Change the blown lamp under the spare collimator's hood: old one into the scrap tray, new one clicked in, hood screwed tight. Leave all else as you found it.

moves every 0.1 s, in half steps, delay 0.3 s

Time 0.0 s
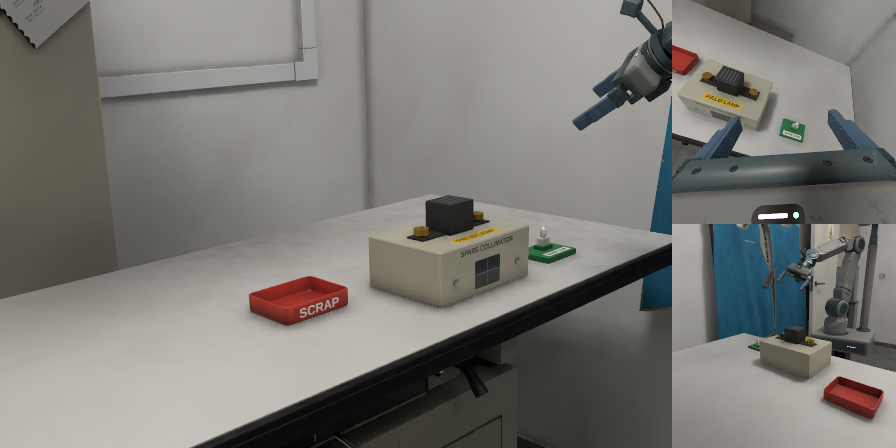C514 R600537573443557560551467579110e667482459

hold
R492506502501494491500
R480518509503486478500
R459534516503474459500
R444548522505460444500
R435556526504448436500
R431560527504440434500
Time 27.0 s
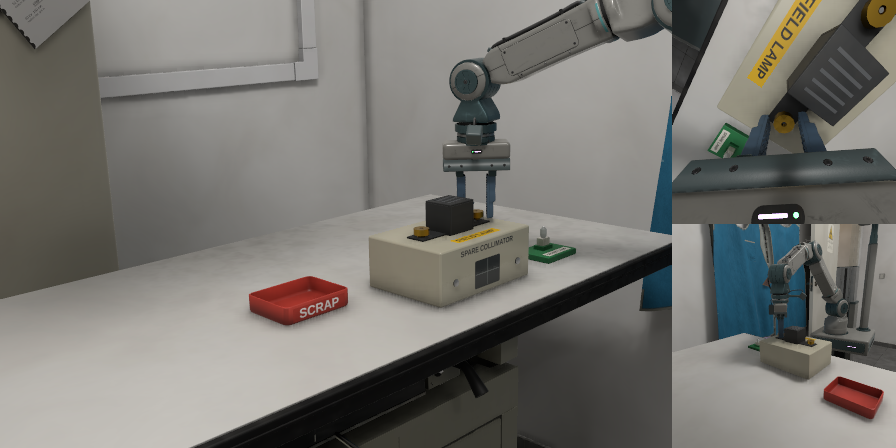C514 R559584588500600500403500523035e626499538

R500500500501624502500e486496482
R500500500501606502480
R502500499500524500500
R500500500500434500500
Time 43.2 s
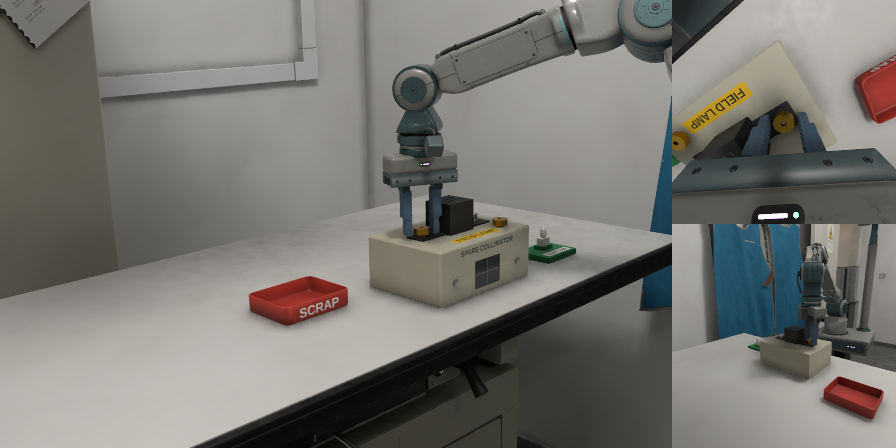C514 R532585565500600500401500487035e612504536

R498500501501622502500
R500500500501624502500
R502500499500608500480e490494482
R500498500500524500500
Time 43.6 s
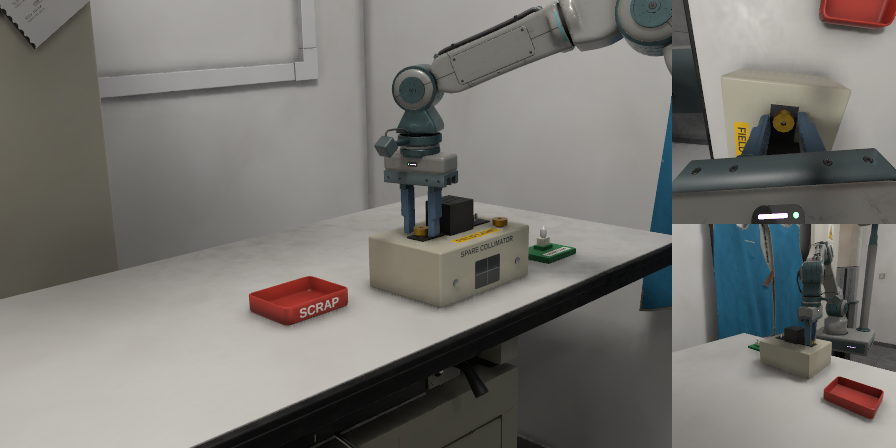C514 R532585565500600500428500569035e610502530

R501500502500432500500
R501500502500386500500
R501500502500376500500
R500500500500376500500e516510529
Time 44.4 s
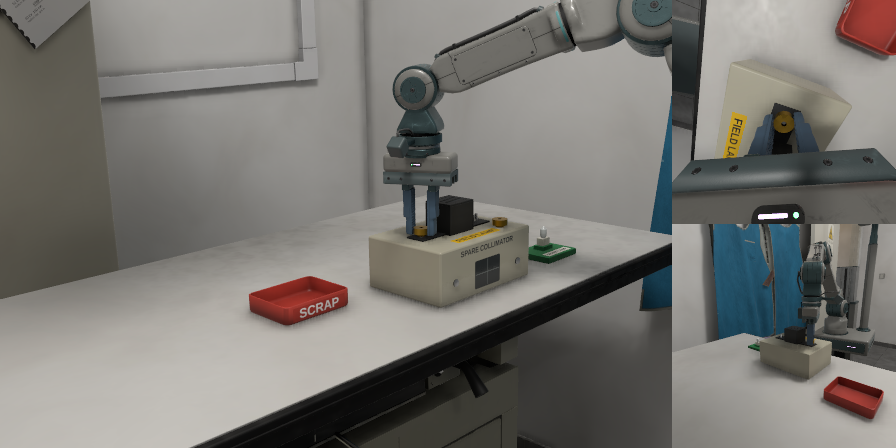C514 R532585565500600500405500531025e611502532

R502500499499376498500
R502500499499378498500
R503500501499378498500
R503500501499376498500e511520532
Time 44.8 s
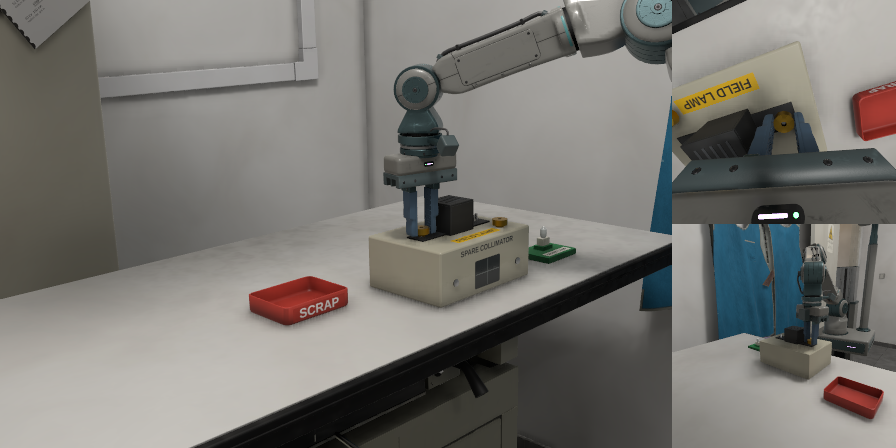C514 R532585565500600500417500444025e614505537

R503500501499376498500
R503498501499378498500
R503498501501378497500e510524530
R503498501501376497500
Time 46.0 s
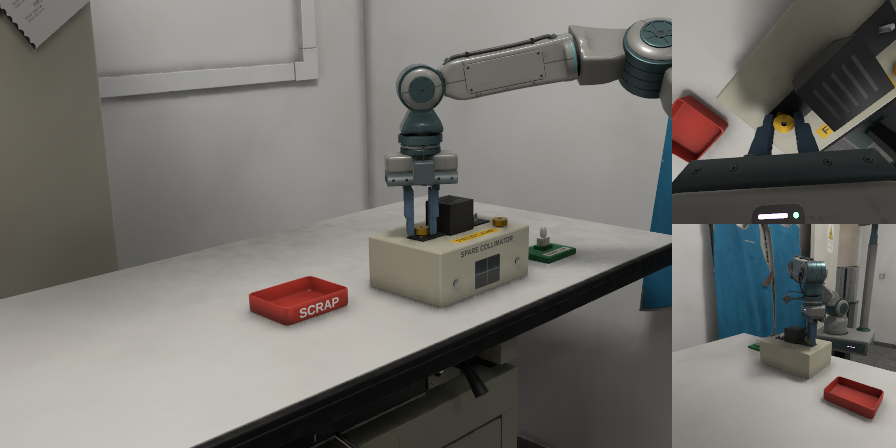C514 R533585565500600500599500512025e620518555

R501498502500624500500
R499500498500626500500e491476473
R499500498500624500500
R500500500501624502500
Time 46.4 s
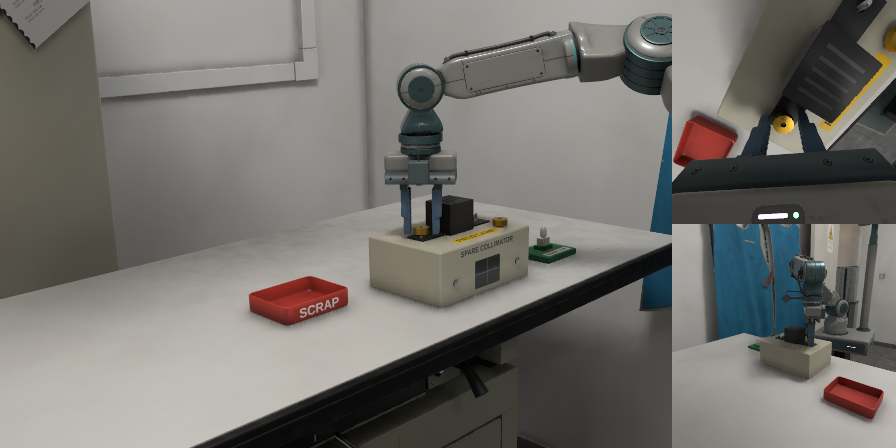C514 R533585566500600500595500468035e620516554

R500500500501624502500e491478473
R500500500500622500500
R501500502500622500500
R499498498500624500500
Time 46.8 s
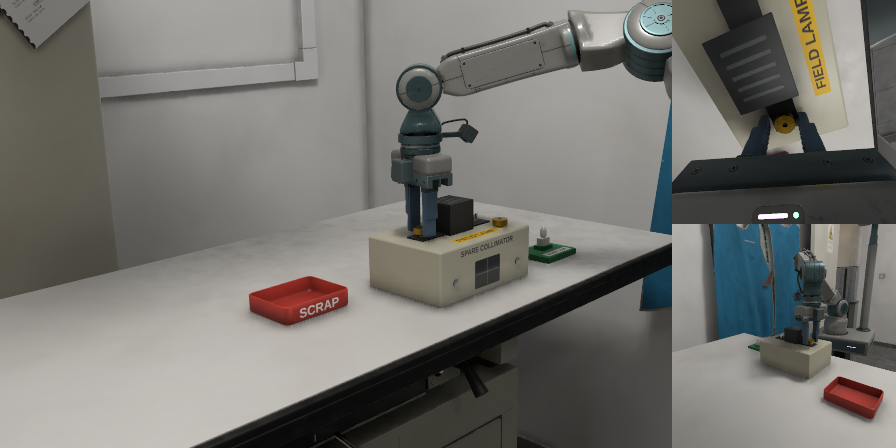C514 R533585566500600500533500406035e618511548

R502500499500624500500e489484474
R500500500501622502500
R500500500501622502500
R499500498500624500500
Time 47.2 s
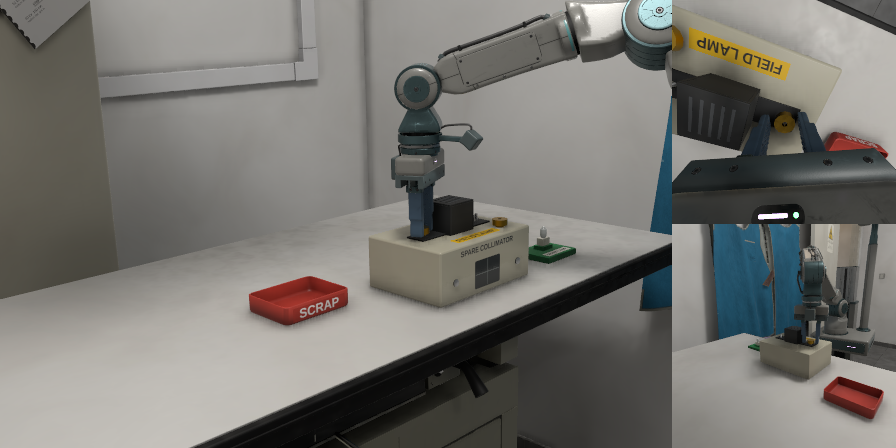C514 R533584565500600500447500415035e615507541

R501500502500624500500e488492477
R501500502500622500500
R503500501500622500500
R499500498502624499500
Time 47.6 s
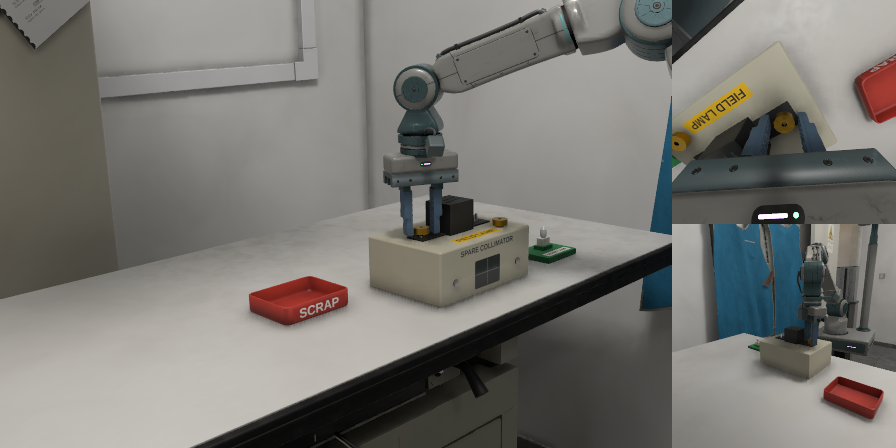C514 R532585565500600500401500488035e613504535

R500500500502624499500e487492475
R500500500501622502500
R501500502501614502500
R499498498500574500500
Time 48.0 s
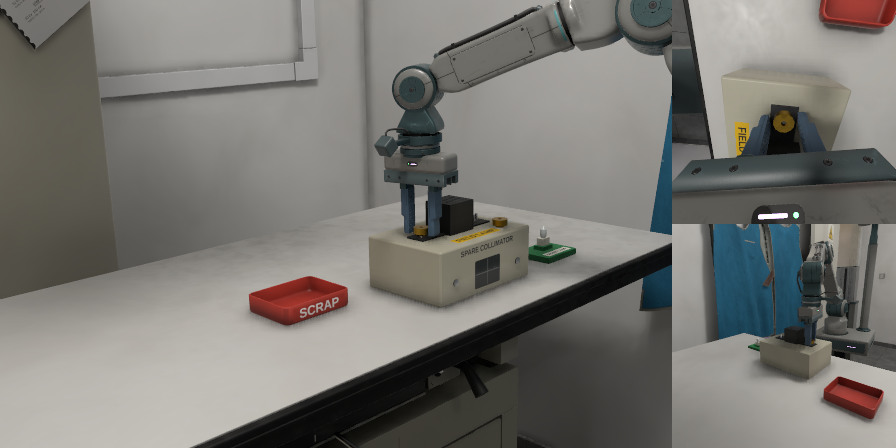C514 R533585565500600500428500570035e610502530

hold
R501500502500504500500
hold
R500500500502492499480
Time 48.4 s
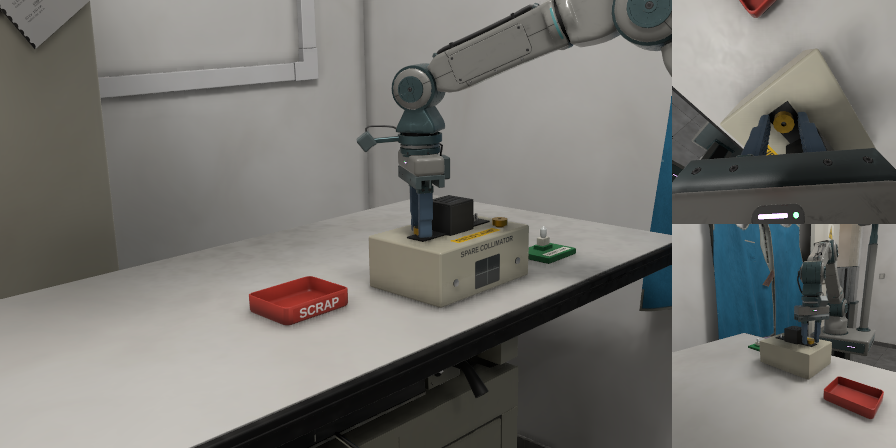C514 R532585565500600500486500599035e607501526

R500500500500450500500
R499498498500404500500e514504523
R498498501500382500500
R498498501500376500500
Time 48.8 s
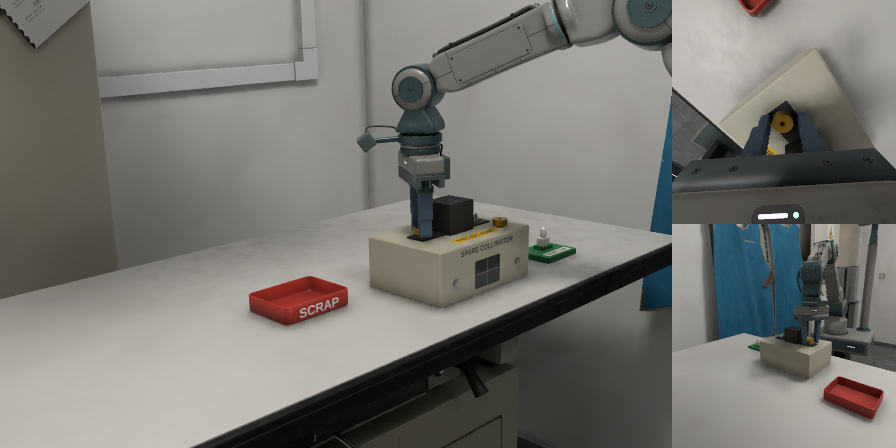C514 R532585565500600500481500598025e607501526

R500498500500376500500
R500498500499376498500e514510531
R500498500499376498500
R500498500497376499500
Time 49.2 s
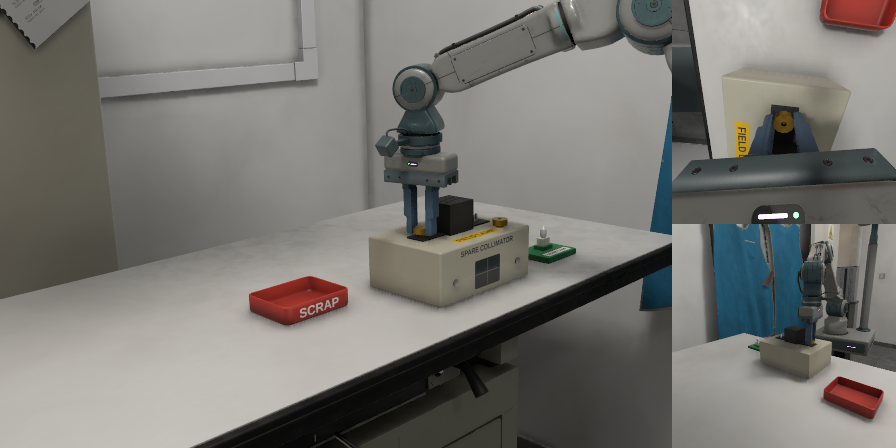C514 R532585565500600500414500550024e610502530

R500498500497378499500
R500498500499378498500
R500498500499376498500e512518532
R502498499499376498500
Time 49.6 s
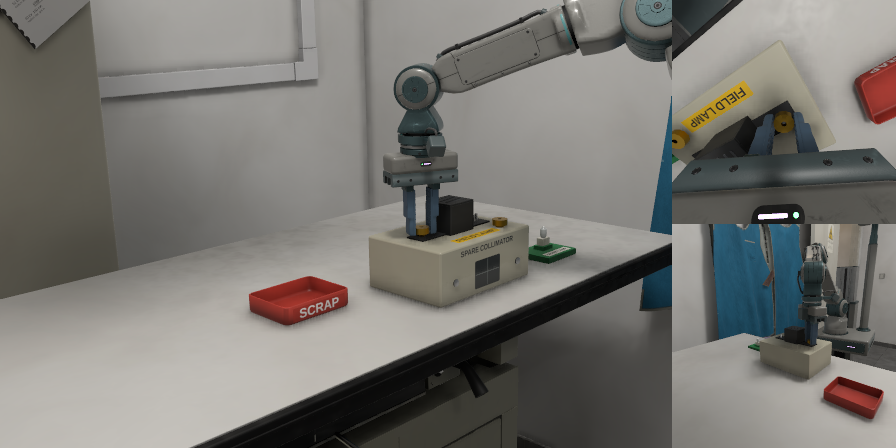C514 R532585565500600500407500464024e613504536

R502498499499378498500
R502498499499378498500
R502498499499376498500e510522530
R500498500500376500500
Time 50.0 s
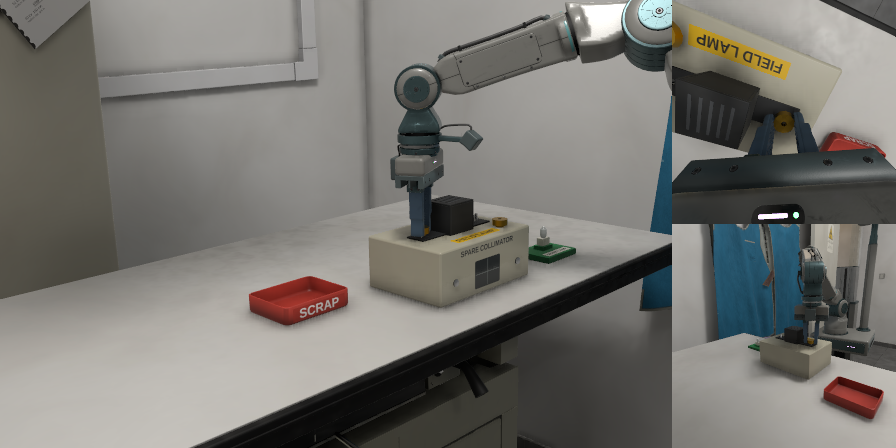C514 R532585565500600500469500405024e616507542

R500498500500376500500
R500498500500376500500e509526529
R501498502500378500500
R501498502499378498500
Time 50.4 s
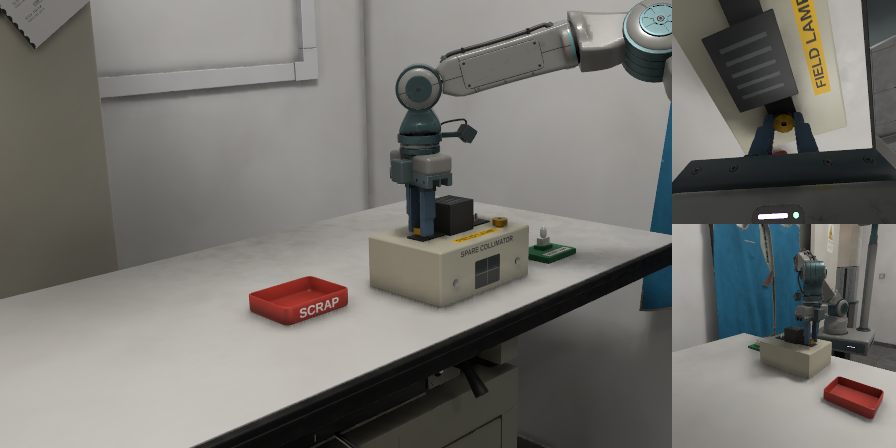C514 R533585565500600500555500417024e618511548

R501498502499376498500e504528526
R501498502500392500500
R501498502500476500500
R501498502500566500511e496486487
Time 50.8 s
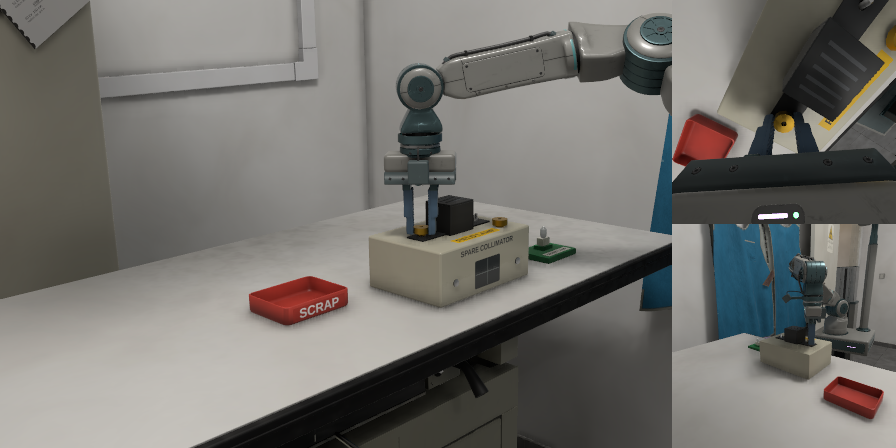C514 R533585565500600500600500491024e619517554

R500498500500614500500
R500498500500626500500e494474475
R499500498502626499500
R500502500502624499500
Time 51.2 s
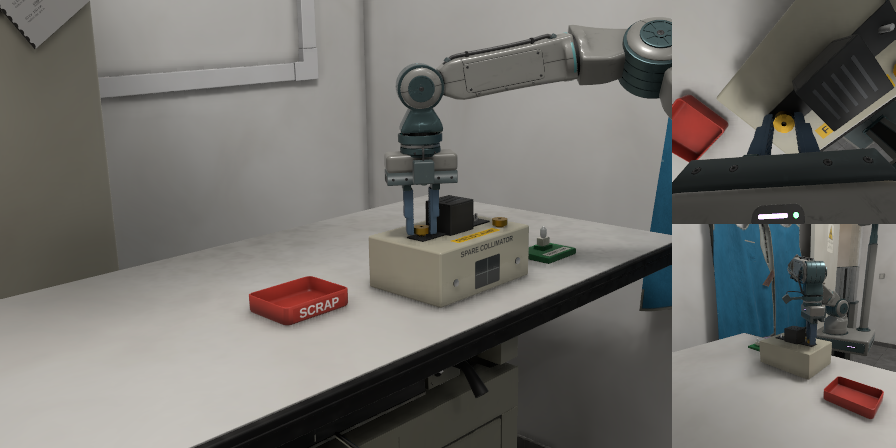C514 R533584565500600500600500491035e620518555

R500500500501624502500e491478473
R500498500501624502500
R500500500500622500500
R500500500500622500500
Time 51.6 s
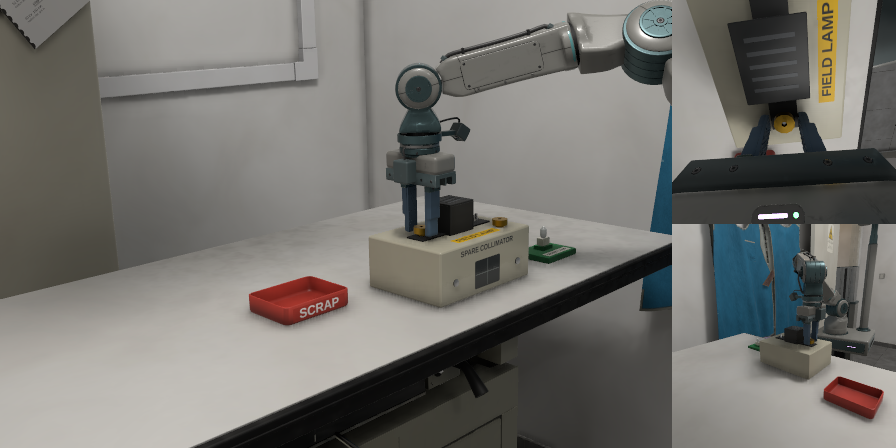C514 R533584565500600500554500416035e618512549

R500500500501624502500e492482475
R502500499501624502500
R500500500500622500500
R500500500500622500500
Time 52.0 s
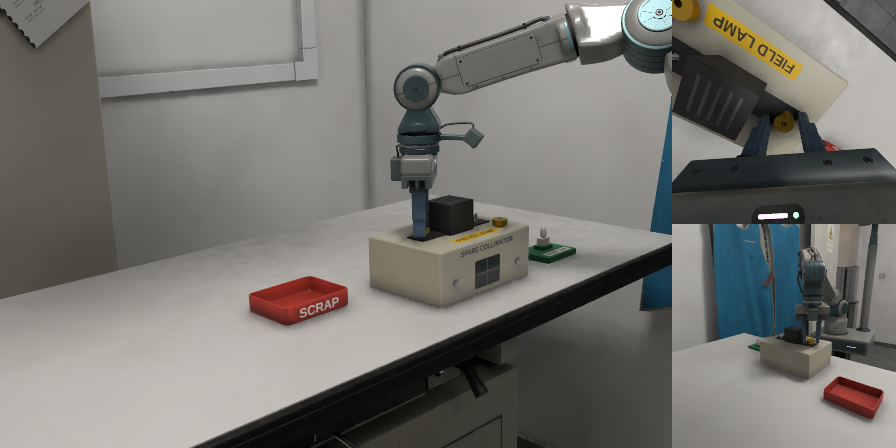C514 R533584565500600500468500405035e616508543

R500500500501624502500
R500500500501624502500e490490476
R500498500500622500500
R501500502500622500500
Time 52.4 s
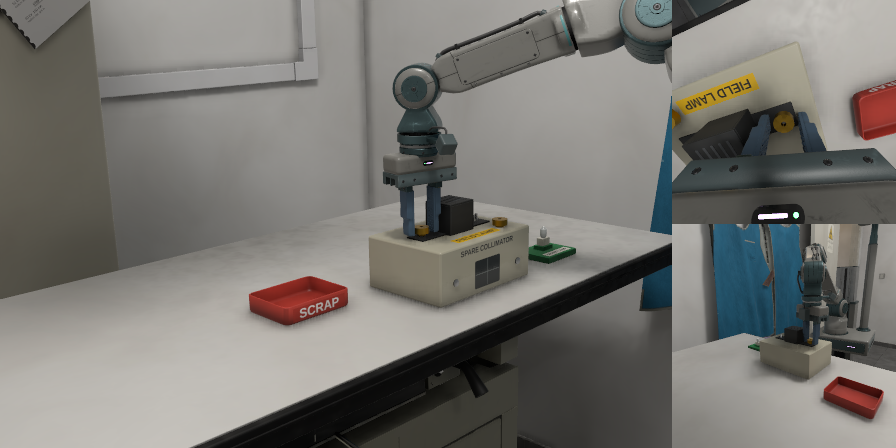C514 R532585565500600500406500466035e613505537

R500498500500624500500
R500500500502624499500e488492477
R500500500502622499500
R502500499501606502480
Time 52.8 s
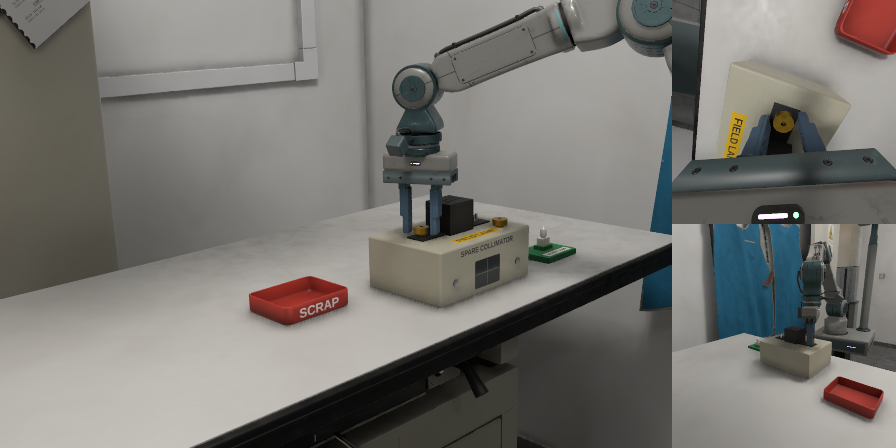C514 R532584565500600500414500552035e611503532

R500500500501524502500
R500500500500434500500
R500500500499386498500
R500500500500376500500e516510530
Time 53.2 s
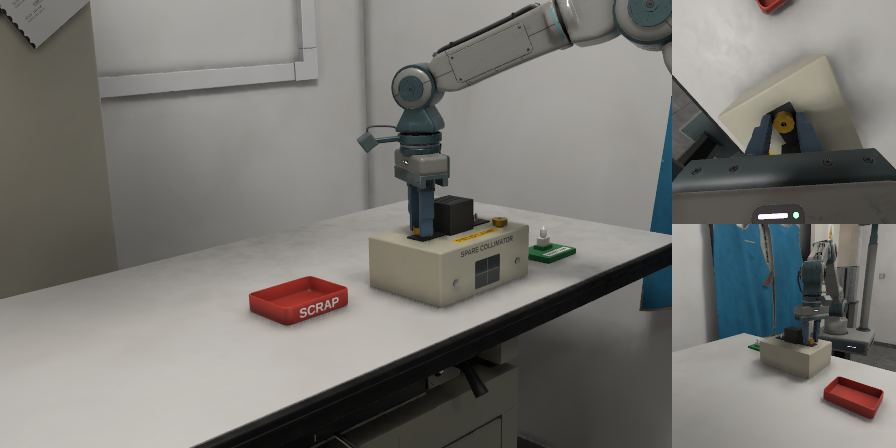C514 R532584565500600500475500597025e608501527

R500500500500376500500
R500500500499376498500
R500500500499376498500
R500500500499376498500e512512532
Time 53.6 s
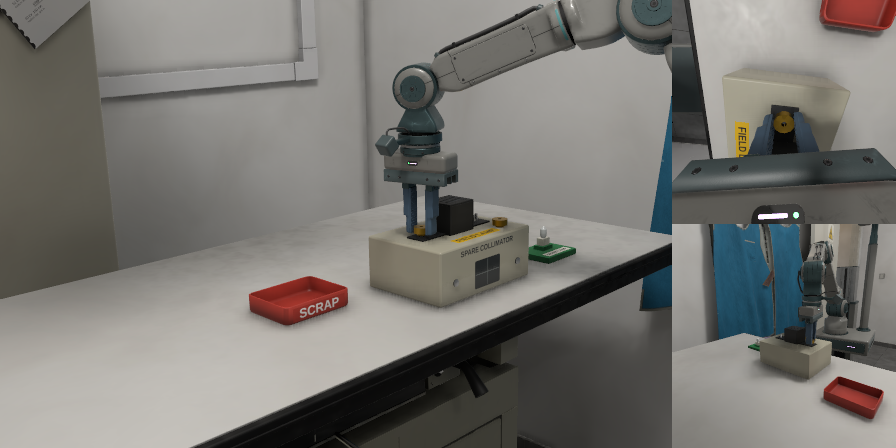C514 R532584565500600500414500551025e610502530

R500500500499376498500
R500500500499378498500
R500500500499378498500
R500500500499376498500e510520530
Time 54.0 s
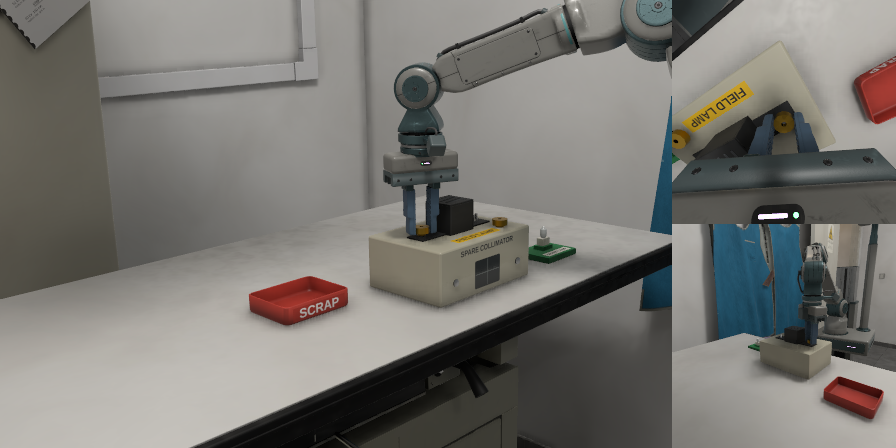C514 R532584565499600500407500464025e613504536

R500500500499376498500
R500500500499376498500
R500500500499378498500e510522530
R500498500500378500500
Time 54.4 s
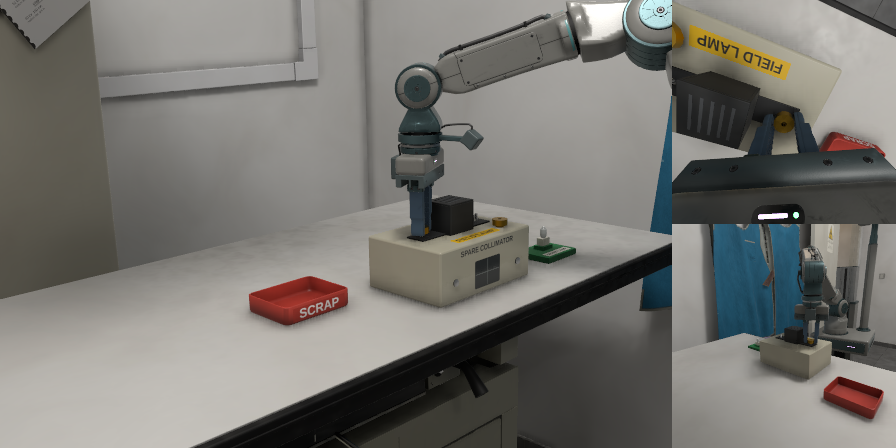C514 R533584565500600500470500405025e616507542

R500498500500376500500
R500498500500376500500e507526529
R500498500500378500500
R500498500499378498500
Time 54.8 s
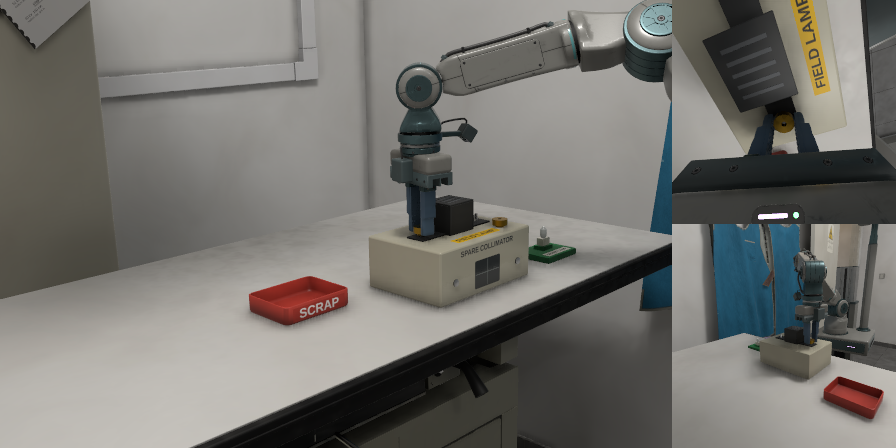C514 R533584565500600500555500416025e618511548

R500498500499376498500e504530526
R500498500500384500500
R500498500500426500500
hold
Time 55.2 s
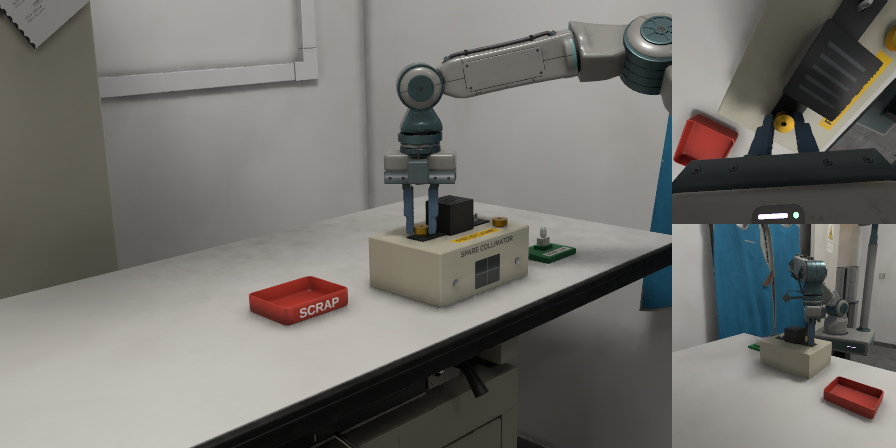C514 R533584565500600500600500490025e620516554

hold
R500498500500500500500
hold
R500498500500508500510
